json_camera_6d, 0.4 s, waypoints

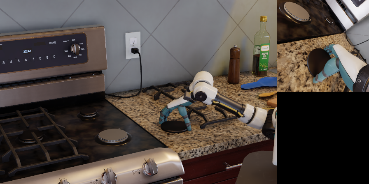R 151 135 1864, 0 94 33, -86 -17 49, 96, tips 16 -15 122, 21 112 120, 4 111 123, -12 107 121, -28 106 101. Camera 1768, -1 -95 -32
{"arm": {"position": [0.151, 0.135, 1.864], "rotation": [-0.515, 0.288, -0.808, -0.857, -0.170, 0.486], "gripper": 0.096, "thumb": [0.016, -0.015, 0.122], "index": [0.021, 0.112, 0.120], "middle": [0.004, 0.111, 0.123], "ring": [-0.012, 0.107, 0.121], "little": [-0.028, 0.106, 0.101]}}

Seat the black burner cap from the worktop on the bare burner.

{"arm": {"position": [0.149, 0.122, 1.861], "rotation": [-0.514, 0.288, -0.808, -0.858, -0.175, 0.484], "gripper": 0.096, "thumb": [0.015, 0.006, 0.127], "index": [0.020, 0.103, 0.123], "middle": [0.004, 0.105, 0.124], "ring": [-0.012, 0.104, 0.122], "little": [-0.028, 0.106, 0.101]}}
